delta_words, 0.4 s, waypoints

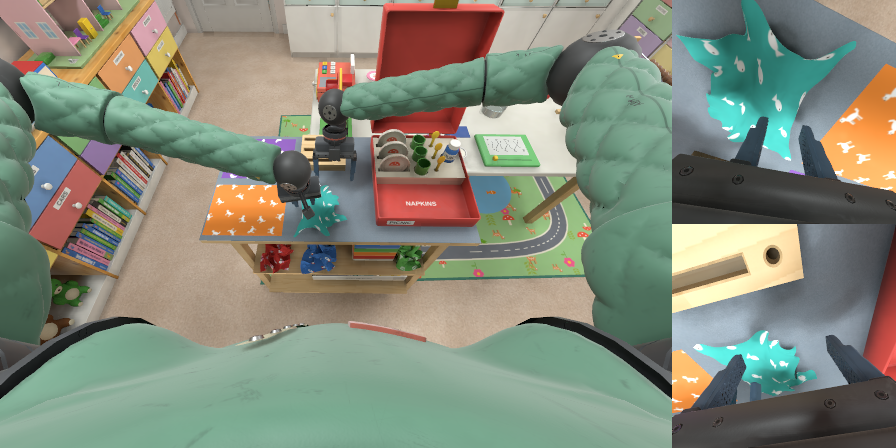R -4 636 530, -1 95 -31, 100 0 -2, 99. L -96 653 443, 2 97 25, -99 5 -14, 39. Base. Head 0 60. Camera 1452, 0 87 49, 100 0 0

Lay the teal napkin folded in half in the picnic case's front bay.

R right 16 down 1 near 16 cw 10 tipright 1 close 10 L left 4 near 6 tipnear 6 ccw 13 tipright 5 open 9 B500500500
